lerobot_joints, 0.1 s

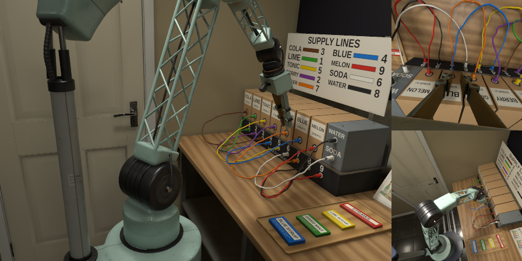R joints 60 18 110 -20 34 46, 348 -685 238, 0 -38 -92, 100 -3 1, 25. Torso joints 24. Base. Camera -791 156 638, 89 -32 -32, -33 -94 2
{"j1.pos": 60.2, "j2.pos": 18.1, "j3.pos": 110.1, "j4.pos": -19.9, "j5.pos": 33.8, "j6.pos": 46.5, "grip.pos": 14, "t1.pos": 24.1, "forward.pos": 0.0, "left.pos": 0.0, "turn_left.pos": 0.0}

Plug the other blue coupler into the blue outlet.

{"j1.pos": 56.4, "j2.pos": 16.3, "j3.pos": 108.1, "j4.pos": -22.4, "j5.pos": 37.0, "j6.pos": 52.9, "grip.pos": 14, "t1.pos": 24.0, "forward.pos": 0.0, "left.pos": 0.1, "turn_left.pos": 0.0}
